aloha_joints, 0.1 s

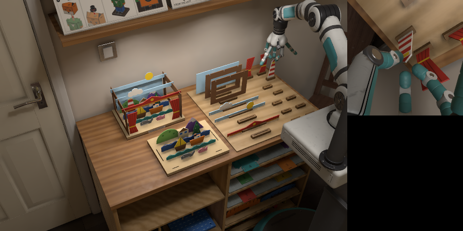R joints 17 58 60 0 62 -17, 727 -208 153, 0 0 -100, 100 0 0, 20, tips 0 -18 147, 113 -37 129, 11 15 147, -10 15 146, -111 -36 131. Torso joints 743. Base. Camera -556 977 1213, 69 -31 -66, -44 -90 -3
[0.304, 1.019, 1.042, 0.000, 1.077, -0.302, 0.13, 0.000, -0.018, 0.147, 0.113, -0.037, 0.129, 0.011, 0.015, 0.147, -0.010, 0.015, 0.146, -0.111, -0.036, 0.131, 0.743, 0.000, 0.000, 0.000]

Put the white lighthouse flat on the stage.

[0.304, 1.026, 1.041, 0.001, 1.071, -0.302, 0.12, 0.000, -0.016, 0.147, 0.113, -0.037, 0.129, 0.010, 0.013, 0.147, -0.010, 0.015, 0.147, -0.113, -0.036, 0.129, 0.743, 0.000, 0.000, 0.000]
